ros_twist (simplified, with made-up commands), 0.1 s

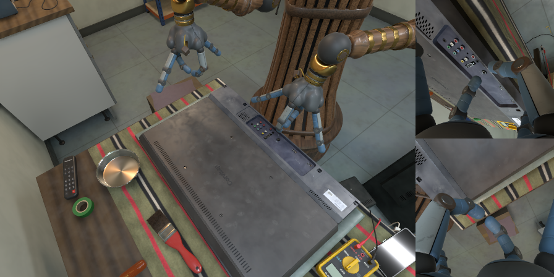R 462 -528 189, 15 3 -99, -54 -84 -11, 8, tips 0 -14 163, 146 0 157, 0 14 163, -146 0 157. L 580 -189 90, 27 -29 -92, -75 54 -39, 25, tips 0 22 179, 142 0 161, 0 -22 179, -144 0 160. Camera 1117 -329 775, -55 -14 -83, -16 99 -6

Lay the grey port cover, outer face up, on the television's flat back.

right_twist: {linear: {x: 0.000, y: 0.000, z: 0.000}, angular: {x: 0.00, y: 0.00, z: 0.00}}
right_gripper: {position: 0.009}
right_thumb: {thumb_x: 0.000, thumb_y: 0.000, thumb_z: 0.000}
right_index: {index_x: 0.000, index_y: 0.000, index_z: 0.000}
right_middle: {middle_x: 0.000, middle_y: 0.000, middle_z: 0.000}
right_ring: {ring_x: 0.000, ring_y: 0.000, ring_z: 0.000}
left_twist: {linear: {x: -0.006, y: -0.026, z: -0.058}, angular: {x: -0.01, y: -0.03, z: 0.04}}
left_gripper: {position: 0.025}
left_thumb: {thumb_x: 0.000, thumb_y: 0.000, thumb_z: 0.000}
left_index: {index_x: 0.000, index_y: 0.000, index_z: 0.000}
left_middle: {middle_x: 0.000, middle_y: 0.000, middle_z: 0.000}
left_ring: {ring_x: 0.000, ring_y: 0.000, ring_z: 0.000}
